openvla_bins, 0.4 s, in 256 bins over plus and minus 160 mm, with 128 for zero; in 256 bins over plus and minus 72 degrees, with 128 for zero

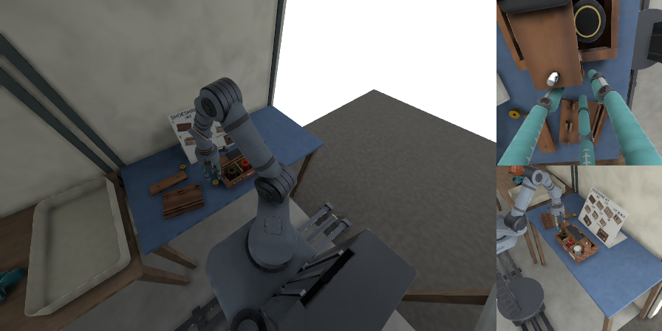R -181 54 873, 0 61 79, 95 25 -20, 48. Base. Camera 808, 0 -61 -79

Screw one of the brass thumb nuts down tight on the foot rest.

127 153 162 128 128 128 96 128 128 128
